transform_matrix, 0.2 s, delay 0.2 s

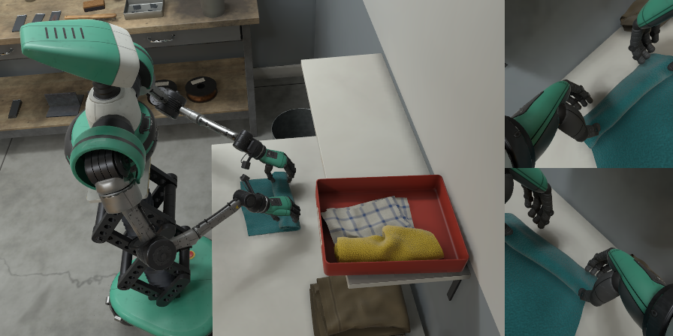R 503 -104 829, 18 6 -98, 97 15 19, 38, tips 15 20 124, 21 74 125, 4 73 125, -13 73 121, -28 76 109. L 513 65 831, 17 -9 -98, -96 20 -19, 45, tips 15 -14 123, 21 -74 125, 4 -74 125, -13 -73 121, -27 -76 109. Base. Camera 387 -1137 2241, 1 67 -74, 100 -8 -6
right matrix: -0.160 0.971 0.179 0.503 0.987 0.152 0.061 -0.104 0.032 0.186 -0.982 0.829; gripper: 0.038; thumb: 0.015 0.020 0.124; index: 0.021 0.074 0.125; middle: 0.004 0.073 0.125; ring: -0.013 0.073 0.121; little: -0.028 0.076 0.109
left matrix: -0.208 -0.963 0.173 0.513 -0.977 0.195 -0.087 0.065 0.050 -0.187 -0.981 0.831; gripper: 0.045; thumb: 0.015 -0.014 0.123; index: 0.021 -0.074 0.125; middle: 0.004 -0.074 0.125; ring: -0.013 -0.073 0.121; little: -0.027 -0.076 0.109
base: 0.000 0.000 0.000

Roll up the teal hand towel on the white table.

right matrix: -0.164 0.983 -0.081 0.522 0.984 0.169 0.054 -0.105 0.066 -0.071 -0.995 0.843; middle: 0.004 0.073 0.126; little: -0.027 0.076 0.109
left matrix: -0.214 -0.973 -0.089 0.530 -0.973 0.220 -0.066 0.063 0.084 0.073 -0.994 0.845; gripper: 0.039; thumb: 0.015 -0.020 0.124; index: 0.021 -0.073 0.126; middle: 0.004 -0.073 0.125; ring: -0.012 -0.074 0.121
